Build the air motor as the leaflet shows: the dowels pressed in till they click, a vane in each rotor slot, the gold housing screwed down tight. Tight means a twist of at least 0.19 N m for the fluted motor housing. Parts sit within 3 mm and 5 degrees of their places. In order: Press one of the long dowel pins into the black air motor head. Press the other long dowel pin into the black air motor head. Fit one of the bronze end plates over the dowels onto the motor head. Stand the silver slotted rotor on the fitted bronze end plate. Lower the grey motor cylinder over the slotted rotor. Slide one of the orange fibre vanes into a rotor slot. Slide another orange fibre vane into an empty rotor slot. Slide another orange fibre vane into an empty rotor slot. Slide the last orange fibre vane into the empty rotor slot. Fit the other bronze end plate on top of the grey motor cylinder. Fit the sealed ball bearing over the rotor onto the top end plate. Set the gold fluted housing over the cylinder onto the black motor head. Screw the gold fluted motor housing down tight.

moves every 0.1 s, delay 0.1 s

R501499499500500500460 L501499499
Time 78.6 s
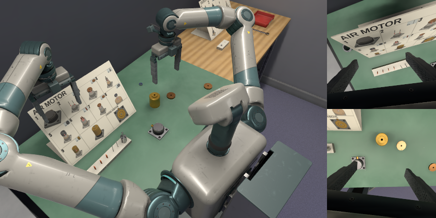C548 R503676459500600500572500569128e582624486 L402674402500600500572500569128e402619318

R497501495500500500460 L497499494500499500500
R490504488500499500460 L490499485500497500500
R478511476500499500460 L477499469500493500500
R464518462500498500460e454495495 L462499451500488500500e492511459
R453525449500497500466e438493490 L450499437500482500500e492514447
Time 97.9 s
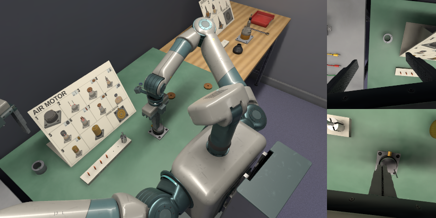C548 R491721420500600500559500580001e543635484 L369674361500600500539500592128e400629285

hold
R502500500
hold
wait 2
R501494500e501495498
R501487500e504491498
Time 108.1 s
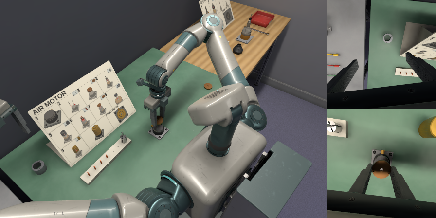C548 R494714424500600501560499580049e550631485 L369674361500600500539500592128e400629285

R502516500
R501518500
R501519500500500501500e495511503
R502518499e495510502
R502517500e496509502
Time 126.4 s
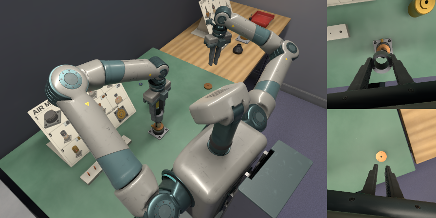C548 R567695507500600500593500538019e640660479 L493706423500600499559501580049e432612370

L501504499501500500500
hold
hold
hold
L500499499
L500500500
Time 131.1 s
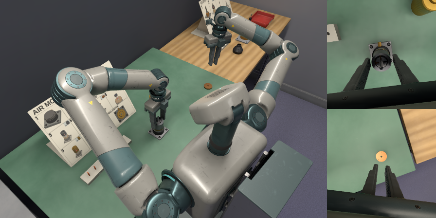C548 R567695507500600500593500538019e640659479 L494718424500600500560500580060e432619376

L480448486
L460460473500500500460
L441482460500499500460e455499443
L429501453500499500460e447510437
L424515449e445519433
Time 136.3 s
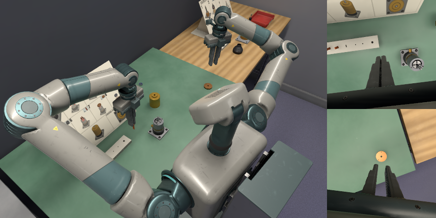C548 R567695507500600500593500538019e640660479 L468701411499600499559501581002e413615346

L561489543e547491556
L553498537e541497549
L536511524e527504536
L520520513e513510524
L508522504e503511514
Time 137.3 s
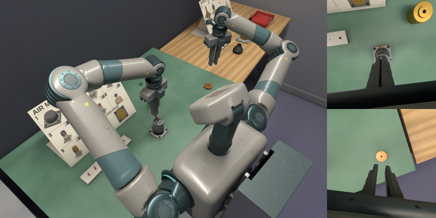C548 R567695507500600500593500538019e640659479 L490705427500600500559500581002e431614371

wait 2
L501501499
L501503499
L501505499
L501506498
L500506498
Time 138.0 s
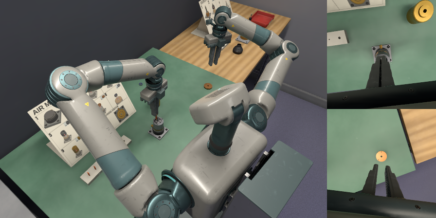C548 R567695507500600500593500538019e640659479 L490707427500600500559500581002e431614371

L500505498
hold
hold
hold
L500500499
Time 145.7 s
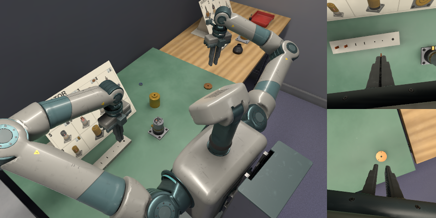C548 R567695507500600500593500538019e641660479 L457705394499600499559501581002e406617330

L578481550e553478574
L577483550e556483570
L572489547e555489564
L563498541e549496556
L543511528e534504542
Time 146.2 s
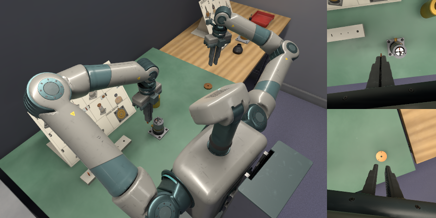C548 R567695507500600500593500538019e640660479 L486698414499600499559501581002e427607359

L524520515e517509528
L508522505e505511516
L502519500e500509510
L500512499
hold
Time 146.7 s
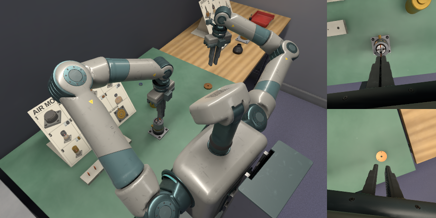C548 R566695507500600500593500538019e640659479 L497704421500600500559500581002e435609370

hold
hold
hold
L499501499
L499503499
L499505500
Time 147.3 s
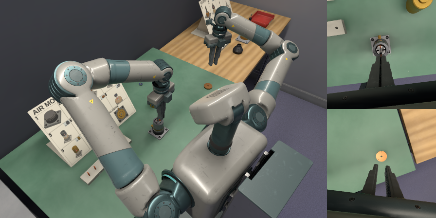C548 R567695507500600500593500538019e640659479 L497706422500600500559500581002e435610371

L500506499
L500506499
L500505498
L500504498
hold
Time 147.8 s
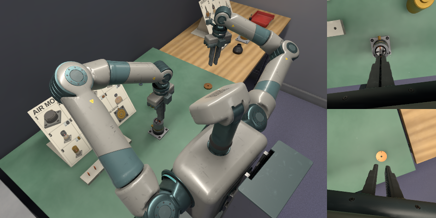C548 R567695507500600500593500538019e640659479 L497708422500600500559500581002e435611372

hold
hold
hold
L500504499
L500509499
L500513499
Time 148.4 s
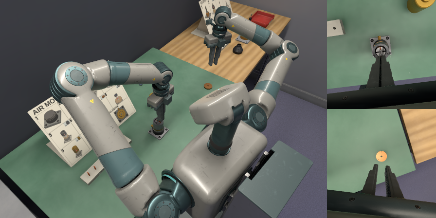C548 R567695507500600500593500538019e640659479 L497710422500600500559500581002e435611372

L500514499
L500512499
L500509498
L500505498
hold
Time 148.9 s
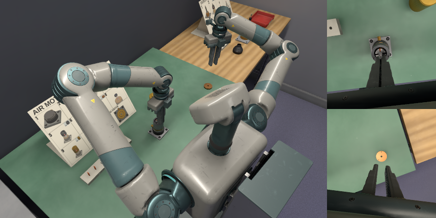C548 R567695507500600500593500538019e640659479 L497715422500600500559500581002e435614374

L500501499
hold
hold
hold
L500499498500500500510
L500499498500500500507
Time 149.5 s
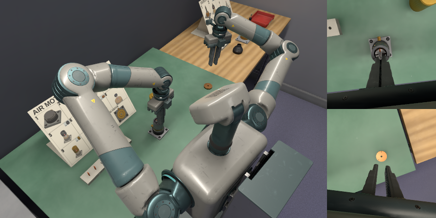C548 R567695507500600500593500538019e640659479 L497715422500600500559500581002e435614375

hold
hold
hold
hold
L500493499
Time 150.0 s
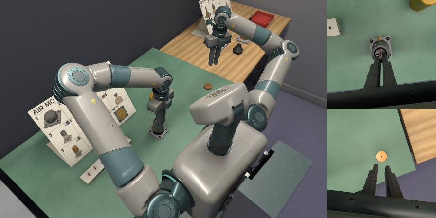C548 R567695507500600500593500538019e640659479 L497715422500600500559500581007e435614375

L500486499e502493495
L500475499
L497466497
L484464487
L466468476500500500508e473490461
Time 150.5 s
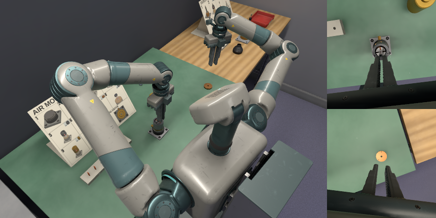C548 R567695507500600500593500538019e640660479 L497708422500600500559500581007e435611372

L449481464e459497449
L437495456e451505442
L433508452e448514439
L431514451e449519436
L431517451e452524434
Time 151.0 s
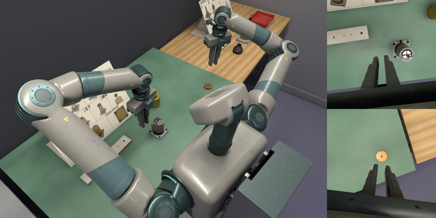C548 R566695507500600500593501538019e640660479 L476703408500600501559499581015e420610352

L430518451e455527430
L430518450e460530428
L430518451e464532425
L430518451e470535424
L432520452e475537424
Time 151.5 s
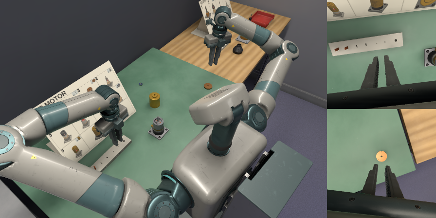C548 R567695507500600500593501538019e641660479 L449710389501600501559499581015e402621324

L438522456e481537432
L446523462e487534443
L461522472e491527461
L474520481e495519477
L487513490
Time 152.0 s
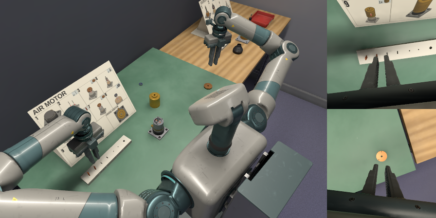C548 R566695507500600500593500538019e641660479 L428719374501600500559499581015e395635297

L494507495
hold
hold
hold
L500506499
L500512499
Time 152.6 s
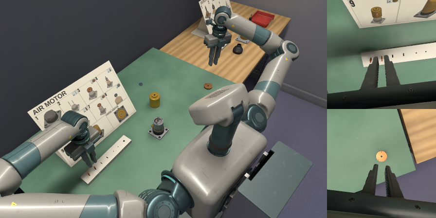C548 R567695507500600500593500538019e641660479 L425722372500600500559500581015e394637295

L500517499
L500517498
L500513499
L501507498
hold
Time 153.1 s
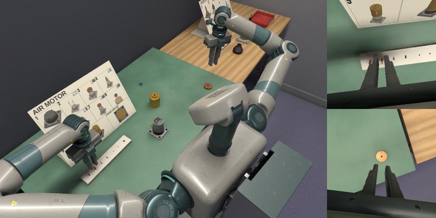C548 R566695507500600500593500538019e641660479 L425727372500600500559500581015e393640296

hold
hold
L500499499500500500485
hold
hold
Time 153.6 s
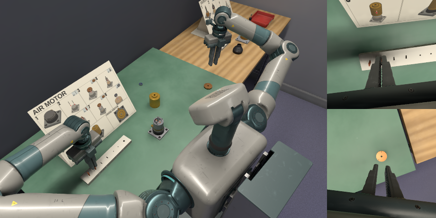C548 R566695507500600500593500538019e641660479 L425728372500600500559500581002e393641296

hold
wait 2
L500495499
L500489499
L500478499
L503468501500498500500e506483498
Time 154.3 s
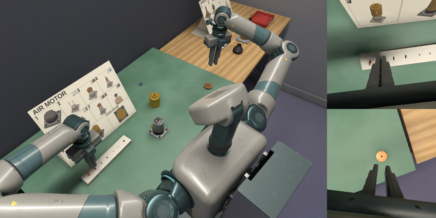C548 R566695507500600500593500538019e641660479 L425726372500600500559500581002e393640296

L516458511501490500500e510470512
L533452523500479500500e515457532
L553455537500467500500e521448556
L566463546500456500500e528444572
L574471552500448499500e538442581
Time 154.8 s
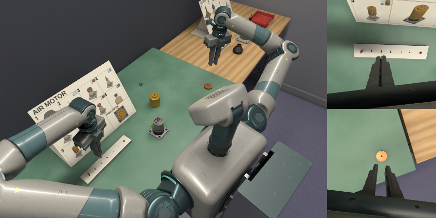C548 R566695507500600500593500538019e641660479 L435710380499600500539500592002e398628302

L578477553501443499500e547443582
L579479554501440499500e557445580
L579480554501440499500e566449576
L579481555501442499500e573453571
L579483555502446499500e576460566
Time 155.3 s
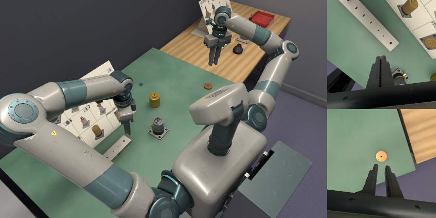C548 R567695507500600500593500538019e641660479 L465701401499600499464501593002e416605334

L574490551502454499500e573471560
L565498545502463499500e565482553
L545511531501476499500e545494541
L525520517
L509522506
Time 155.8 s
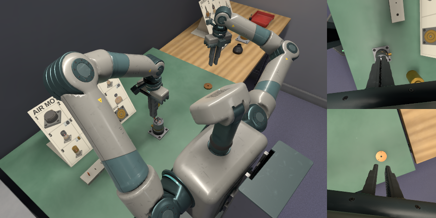C548 R567695507500600500593500538019e640660479 L490700419499600499421500562002e444593357

L502519501
L500512499
hold
hold
hold
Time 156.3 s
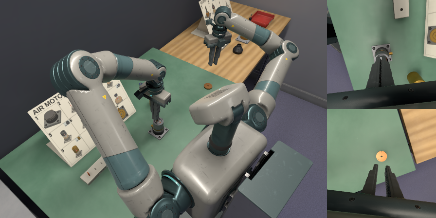C548 R567695507500600500593500538019e640660479 L491706421500600500420500560002e446595362

hold
L500501499
L500503499
L501505499
L501506499
L500506499
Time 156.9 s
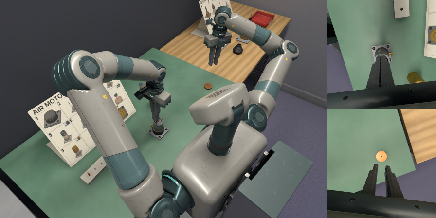C548 R567695507500600500593500538019e640660479 L491707421500600500420500560002e446595363

L500506499
hold
hold
hold
hold
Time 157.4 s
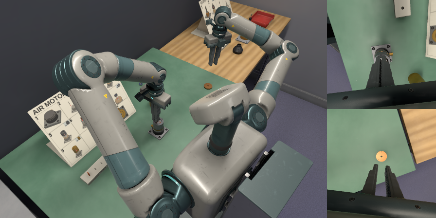C548 R567695507500600500593500538019e640660479 L491709421500600500420500560002e446596364

L500505498
L500510498
L500513498
L500512499
hold
hold
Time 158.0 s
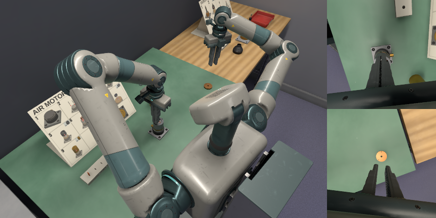C548 R567695507500600500593500538019e640660479 L491712421500600500420500560002e446597366

hold
hold
L500500498500500500510
L500500499500500500507
hold
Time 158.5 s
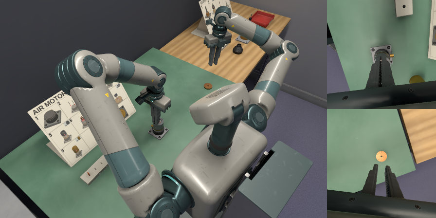C548 R567695507500600500593500538019e640660479 L491713421500600500420500560012e446598367

L500499499
hold
hold
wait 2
L500483498
L497468496501501500500e496490483
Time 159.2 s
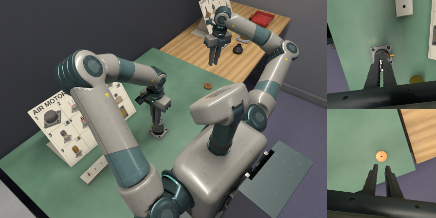C548 R567695507500600500593500538019e640660479 L491713421500600500420500560007e446598367

L484460486501508500500e482489468
L468464472501516500508e465495457
L452480458500526500500e447507450
L441496450500534500500e436519445
L436508445499541500500e432529443
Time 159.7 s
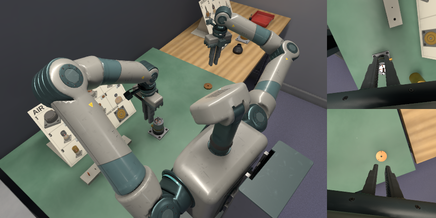C548 R567695507500600500593501538019e640659479 L482702412500600501432499573015e438595354

L434515444499545500500e432537439
L434517443499548501500e436543435
L434518443499550501500e441547431
L434518442500551501500e447551425
L433519443500550501500e455553421
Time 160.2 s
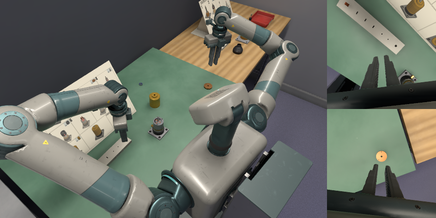C548 R567695507500600500593501538019e641660479 L456707391501600501487499599015e412609328

L433520443499548501500e463554419
L434521444499544501500e473554419
L440522448499538501500e482551426
L448523454499530501500e489545437
L462523466499521502500
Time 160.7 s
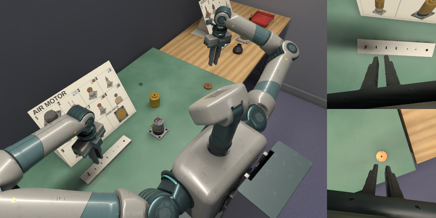C548 R566695507500600500593501538019e641660479 L431715370501600501546499589015e397630296

L475521478499514502500
L487514489
hold
hold
hold
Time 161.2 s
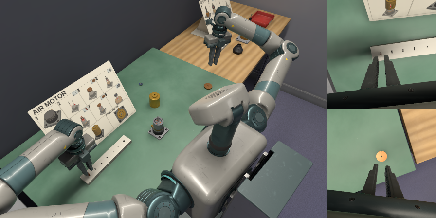C548 R566695507500600500593500538019e641660479 L423721363500600500559500581015e396639284

L500500498
hold
L500501499
L501505499
L501511499
L501516499
L500517499
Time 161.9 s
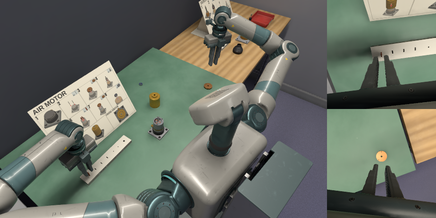C548 R566695507500600500593500538019e641660479 L423723363500600500559500581015e395640284

L500513499
hold
hold
hold
hold
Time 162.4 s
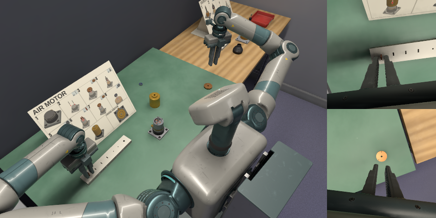C548 R566695507500600500593500538019e641660479 L423728363499600500559500581015e394643285

L501500499500500500485
hold
hold
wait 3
L500495499
L500488499
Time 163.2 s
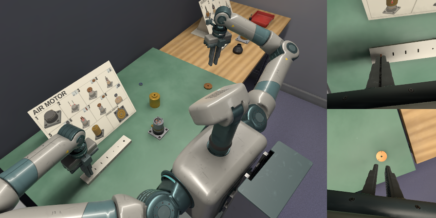C548 R566695507500600500593500538019e641660479 L423728363499600500559500581002e394643285

L500478499e504490496
L502468501501499500500e506484497
L513459510500493500500e507473511
L526455522500486500500e508462528
L542460535500477500500e512452552
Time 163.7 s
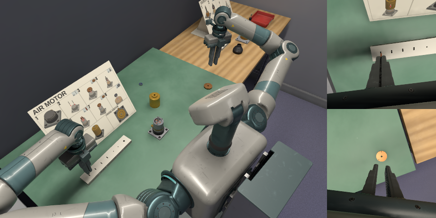C548 R566695507500600500593500538019e641660479 L424719364500600501558500582002e396638284

L554467546500471499500e516448568
L561476551500465499500e522447578
L564481553500461499500e529449582
L565483554501457499500e537451581
L566485554501455499500e544454579
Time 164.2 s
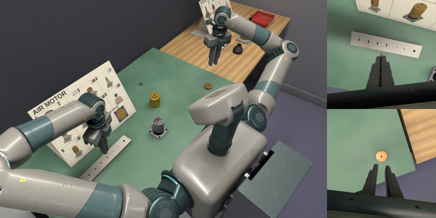C548 R567695507500600500593500538019e641660479 L443707381499600499523501597002e403618310

L566485555501454499500e550457576
L566485555501454499500e556461572
L565485555501455500500e561465567
L565485555501456500500e565469563
L565486555501459500500e568475559
